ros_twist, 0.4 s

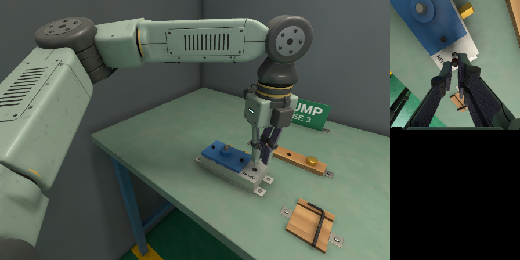R 590 -284 88, 0 0 -100, 44 -90 0, 9. Camera 221 -183 373, 85 12 -52, 13 -99 -1

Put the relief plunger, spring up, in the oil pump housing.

twist: {linear: {x: 0.002, y: 0.001, z: -0.056}, angular: {x: 0.00, y: 0.00, z: 0.00}}
gripper: {position: 0.000}
